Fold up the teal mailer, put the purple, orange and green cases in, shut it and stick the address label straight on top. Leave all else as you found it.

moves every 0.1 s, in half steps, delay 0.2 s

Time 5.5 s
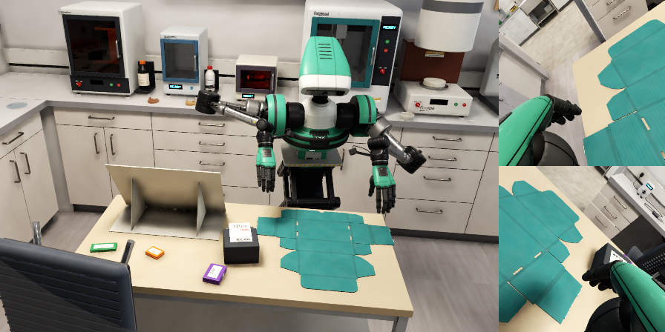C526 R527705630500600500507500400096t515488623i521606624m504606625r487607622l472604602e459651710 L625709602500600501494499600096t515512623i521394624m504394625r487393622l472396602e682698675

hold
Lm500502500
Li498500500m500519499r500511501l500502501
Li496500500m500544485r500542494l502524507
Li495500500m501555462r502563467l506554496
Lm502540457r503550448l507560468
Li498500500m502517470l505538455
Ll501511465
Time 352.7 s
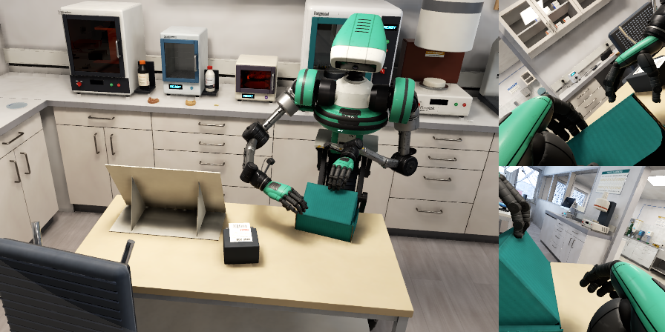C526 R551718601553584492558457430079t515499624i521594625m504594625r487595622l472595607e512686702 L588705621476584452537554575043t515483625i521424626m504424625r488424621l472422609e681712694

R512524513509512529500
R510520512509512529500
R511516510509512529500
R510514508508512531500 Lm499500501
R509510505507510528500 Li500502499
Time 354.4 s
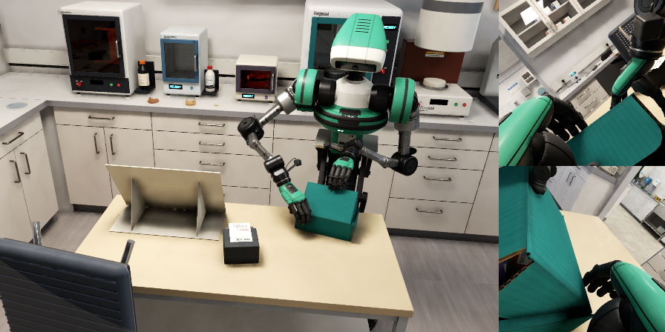C526 R557728606517598497556488418079t515499624i521594625m504594625r487595622l472595607e508682706 L589706623476584451537554576043t515482625i521424625m504424625r488424621l472422609e682712695

L489510466e492498469
L492514474e502496471
L497516486t500500499i500499500e506498483
L501516498t499500499
L504522508
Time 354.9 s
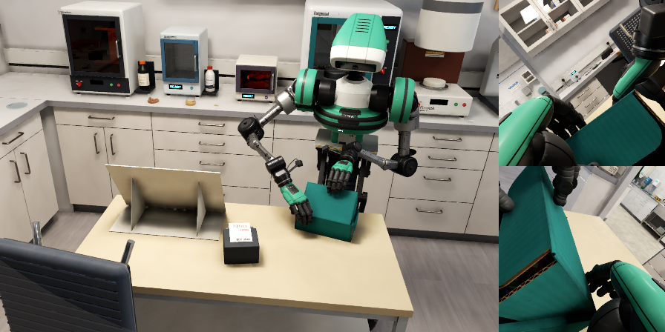C526 R558729606517598497556488418079t515499624i521594625m504594625r487595622l472595607e508682706 L586708617476584452537554576042t515482625i521426625m504424625r488424621l472422609e681712690

L503530514
L505540517
L505542517t500498500i500501500r500502500l500502500
L505528510t501493500i500503500r500504500l500505500
Lt501492500i500504500m501502500
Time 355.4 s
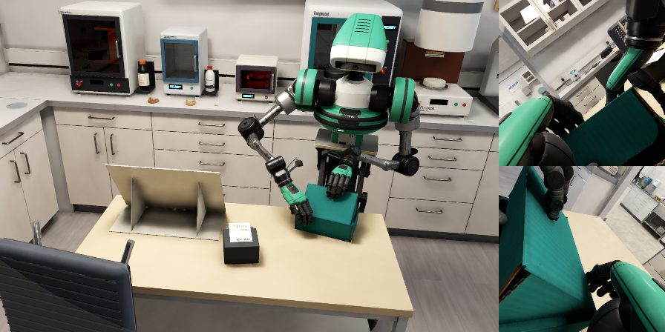C526 R558729606517598497556488418079t515499624i521594625m504594625r487595622l472595607e508682706 L587715619476584451537555575045t515483624i521423625m504423625r488424621l472422609e684712694

L500504500r500501500
Lm500503500
Ri501500501 Lt500497500m500501500
Lt500499500i500501500
L499504502503500497500
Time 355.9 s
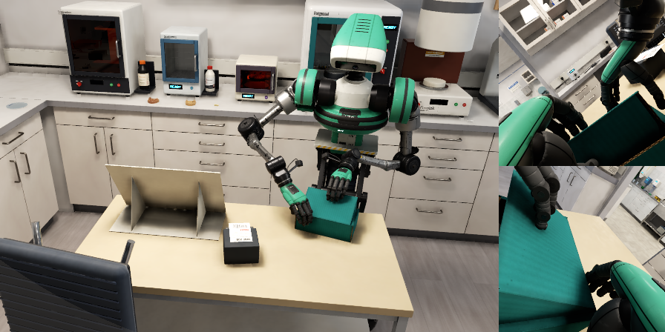C526 R558729606517598497556488418080t515499624i521594625m504594625r487595622l472595607e508682706 L588717620476584451537555575039t515479624i521424625m504424625r488426621l472426609e685712695

L501504504510500495500t500499500
R499500497i500499500 L504502508518500492500t500501500i500499500m500499500r500499500l500499500
R492496493 L505502510523500489500i500499500m500499500r500498500l500498500
R485490488 L504502512524500487500t500502500i500499500m500499500r500497500l500497500e481502482
R482486485 L505504517528500487500t500503500i500499500m500499500r500497500l500497500e482500468
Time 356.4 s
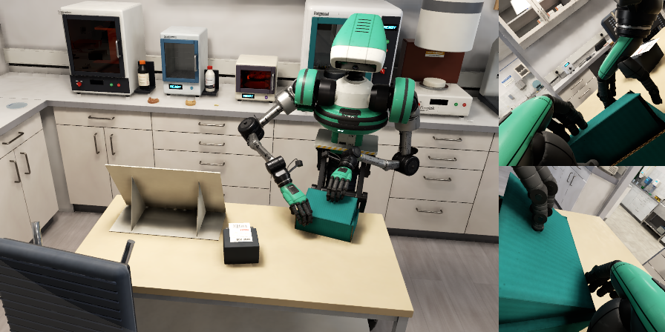C526 R557729606517598497556488418079t515499624i521594626m504594625r487595622l472595607e508682705 L588718622481590460539545580043t515480625i521421625m504421625r488425621l472426609e682712693

R484478486 L506508519531500484500t500504500i500497500m500498500r500497500l500497500e484498456
R488450492 L507514522531500486500e489496454
R495428496 L506518519526500488500e495494460
R500446500 L505522515518500492500l500499500e499496478
R502480501 L504520508513500494500i500502500
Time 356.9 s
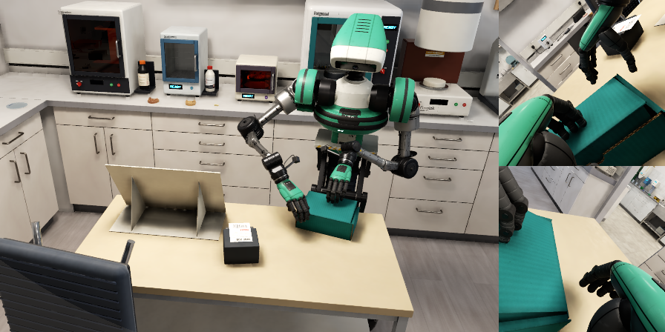C526 R554719603517598497556488418079t515499624i521594626m504594625r487595622l472595607e507679703 L590720627492598482543520588051t515484625i521418625m504417625r488421621l472422609e679711684

L502514505m500504499
Lm500505499
hold
Li500502500m500503500
L500504500i500503500
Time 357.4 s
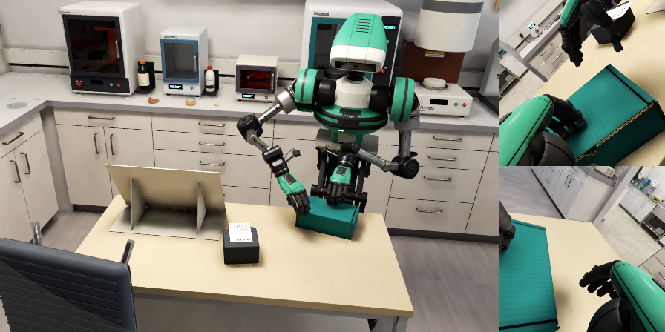C526 R554717603517598497556488418079t515499624i521594626m504594625r487595622l472595607e506678703 L591723629494599488543514589050t515484625i521419625m504419625r488421621l472421609e679711683

L500514500
L500520500
Li500503500m500500501
L500516500
L500518500
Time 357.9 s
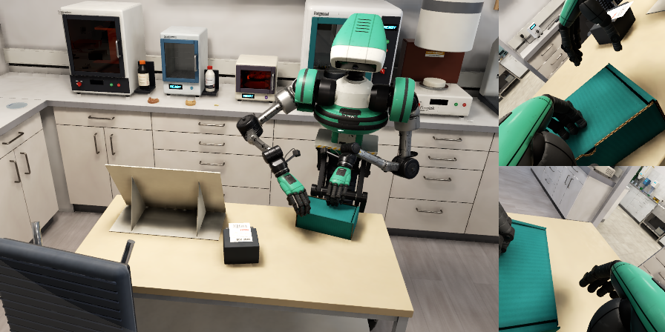C526 R554717603517598497556488418079t515499624i521594626m504594625r487595622l472595607e506678703 L591724629493599487543515589049t515484625i521419625m504420624r488421621l472421609e680711684

Lm501499501
Li500503500
Lm501498502
L500518500i500504500
Lm500497502
L499498497501500498500
L500488500505500498500m500496502
L501476503i500502500
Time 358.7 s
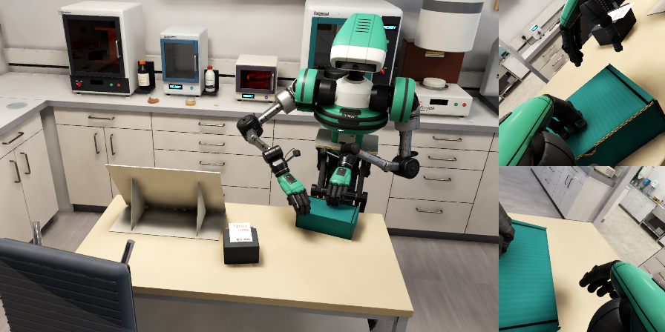C526 R554717603517598497556488418079t515499624i521594626m504594625r487595622l472595607e506678703 L591724629493599486543516589048t515484625i521420625m504421625r488421621l472421609e680711684

L508458520t500502500i500498500m500501499r500499500l500496500
L511450534i500497500m500503499r500498500
L510466527
L503486510
hold
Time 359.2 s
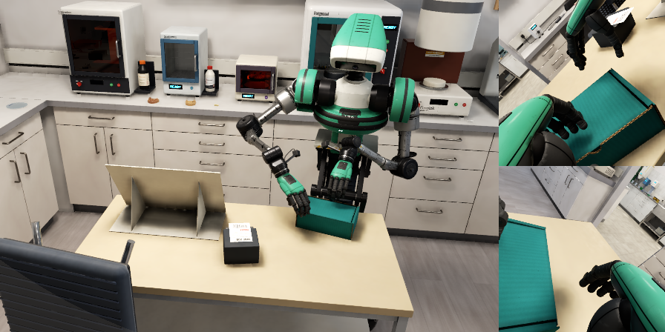C526 R554717603517598497556488418079t515499624i521594626m504594625r487595622l472595607e506678703 L592716633494599488543514589050t515485625i521421625m504420626r488420621l472418609e678712684

hold
hold
hold
L501498503
hold
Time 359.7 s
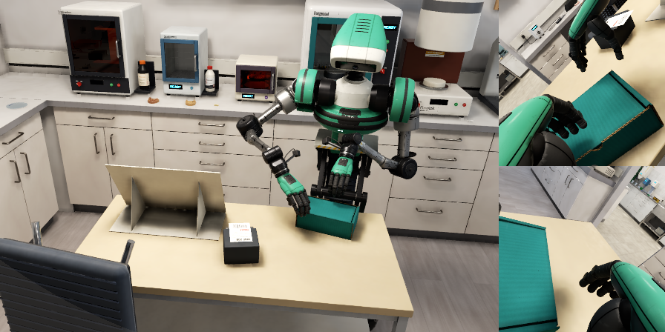C526 R554717603517598497556488418079t515499624i521594626m504594625r487595622l472595607e506678703 L593715633494599488543514589050t515486624i521421625m504420626r488420621l472417609e677712684

hold
R501496504501498503500t500501500i500502499l500497501 L499498496497502501500t500499500i500501500m500501500l500501500
R499480527502492505500t500507500i500496499m500494500r500494500l500487502 L503488474481508510500t500495500i500505500m500505500r500506500l500506500
R499462551506486508500t500512500i500490500m500488500r500489500l500482502 L505478451464518519500m500505500r500510500
R500454566509484510500t500513500i500487500m500488500r500488500l500485501 L506476436454526522500t500495500i500505500m500505500r500505500l500506500
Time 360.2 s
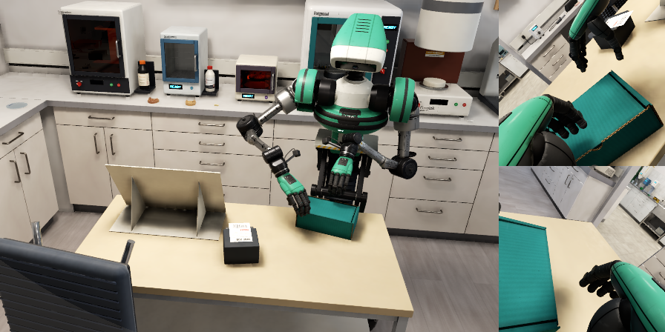C526 R554716604516599498557489419079t515500624i521594625m504594625r487595622l472593608e505677704 L592714633493599486544516588049t515485625i521421625m504421626r488420621l473418609e680711683

R501454568509482510500t500512500i500487500m500488500r500488500l500487500 L502478430454530522500t500496500i500505500m500505500r500505500l500506500
R500462570509480512500t500511500i500488500m500488500r500488500l500488500 L494482423457536521500t500496500i500505500m500505500e581462459
R500468572510480512500t500510500i500488500m500488500r500488500l500489500 L485486416459540519500t500500499i500501500m500501500e569456444
R500474570511480510500t500509500i500488500m500488500r500488500l500495500 L479492410465544519500t500492498i500504499m500502499
R500480566511482510500t500510500i500488500m500489500r500488500l500497500 L474498406472546520500t500498500i500501500m500501500
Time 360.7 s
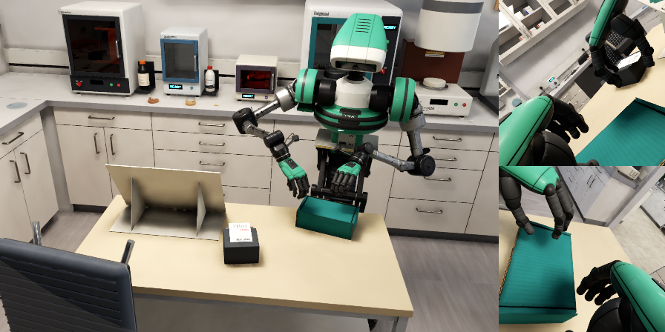C526 R554706621507600505570499428041t515519624i521575625m504574625r487575622l472568609e499669711 L591709614468584456557554562034t515478625i521429625m504429625r488430621l473428609e700703675

R500484559509484510500t500510500i500495500m500494500r500494500 L467504403482548521500t500496500i500503500m500502500
R499486551508486507500t500504500i500496500m500496500r500496500 L460508403493546521500t501490498i499506499m500504499
R500486547506486506500t500504500 L456514403501542520500t500501500i500499500m499500500
R500488542506488506500t500504499i499496499m500498499 L455518407507538517500m500499500
R498492529505492504500t500502500i500499500m500500499 L461516420508530513500
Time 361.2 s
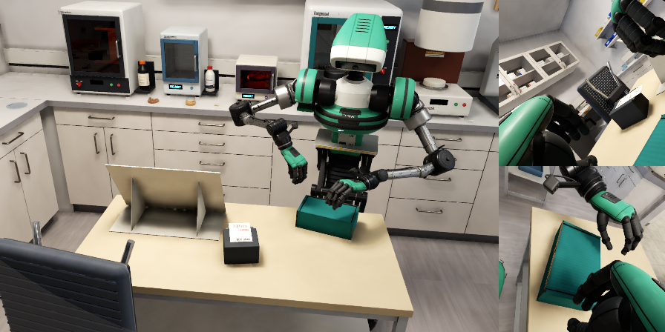C526 R553701637497599513579510439017t515530624i521563626m504562626r487562622l472563609e496664717 L581709591438569462564572526021t516470623i521435625m504432625r488430621l473428609e701685648

L468512440508522507500
L482508468506514502500
Rm500500501 L493502489
L500500500500500500500
hold
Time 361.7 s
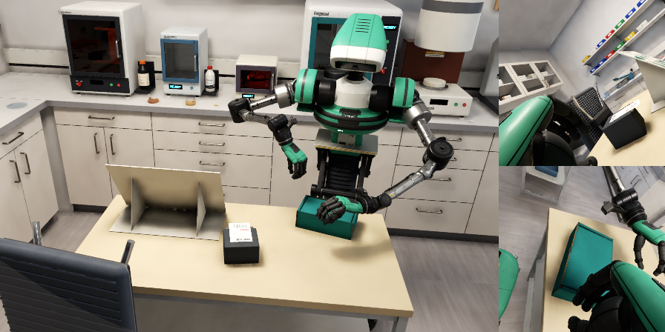C526 R553700641494599515581514444014t515533624i521561626m504561625r487562622l472563609e495662718 L573713577426565480562576517030t515475624i521430625m504431625r488430621l473428609e688672633

hold
B500499499
B502491495
B506477488
B509461480
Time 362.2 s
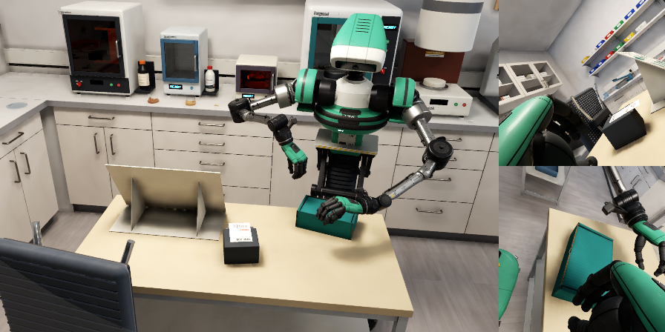C526 R553700642494599515581514443014t515532625i521561626m504561626r487562622l472563609e494662719 L572713577426565480562576517030t515475624i521430625m504431625r488430621l473428609e686672633

R485504501 B511451474
B512447471
B511451473
B509461479
B505476487
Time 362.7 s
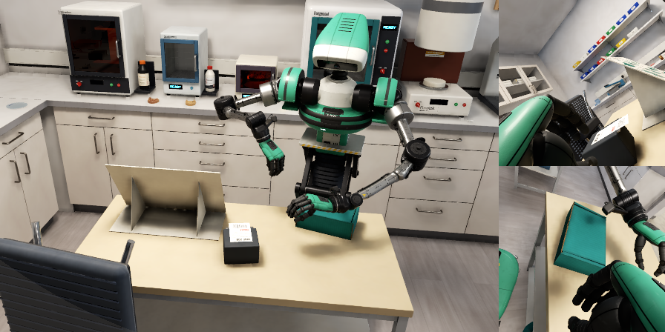C526 R523700649495599516576513437014t515532625i521561626m504561626r487562622l472563609e471662731 L537713583425565486564576512030t515475624i521430625m504431625r488430621l473428609e655673629

hold
hold
hold
hold
hold
